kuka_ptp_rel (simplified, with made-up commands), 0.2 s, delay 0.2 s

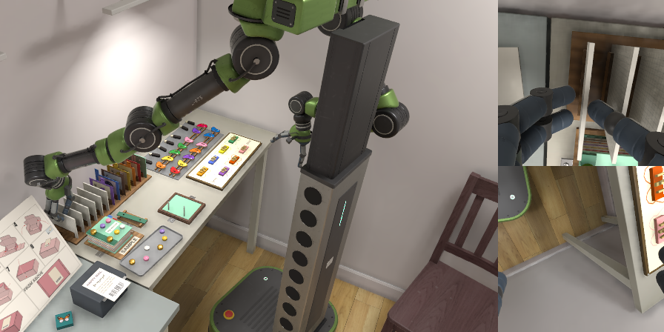R joints 0 -48 132 0 -100 0, 190 -220 129, 41 0 -91, 91 0 41, 126, tips 0 -75 146, 12 74 147, -12 74 147. L joints 44 44 27 34 -90 52, 541 580 98, 6 5 -100, 23 -97 -3, 11, tips 0 15 145, 12 -14 147, -12 -14 147. Torso joints 773. Base. Camera -586 1140 1179, 47 -66 -59, -78 -62 8

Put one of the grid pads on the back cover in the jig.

L: PTP_REL {A1 -0.78, A2 -1.79, A3 3.58, A4 -1.45, A5 -0.18, A6 1.64}
L: GRIP(0.5)
L: SET_thumb({thumb_x 0.0, thumb_y -2.0, thumb_z 0.0})
L: SET_index({index_x 0.0, index_y 1.0, index_z 0.0})
L: SET_middle({middle_x 0.0, middle_y 1.0, middle_z 0.0})
